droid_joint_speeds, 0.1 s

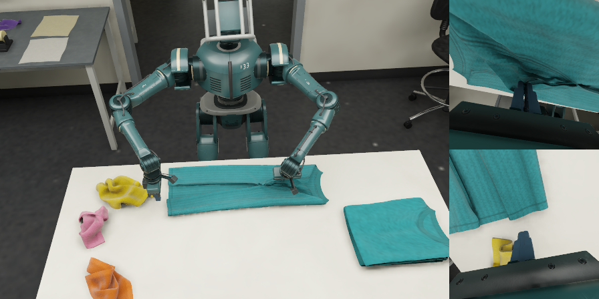R joints 85 50 -99 81 -91 77 -59, 521 -323 857, -1 0 -100, 100 0 -1, 0. L joints 89 33 -114 76 116 -89 38, 431 208 844, -51 0 -86, 0 -100 0, 5. Torso joints 383. Base. Camera 1667 -27 2281, -70 -1 -71, 3 100 -4

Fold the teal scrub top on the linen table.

[0.00, 0.00, 0.00, 0.01, 0.00, 0.00, 0.00, 1.00, 0.15, 0.04, 0.07, 0.06, -0.06, -0.02, 0.05, 1.00, 0.000, 0.000, 0.000, 0.00]
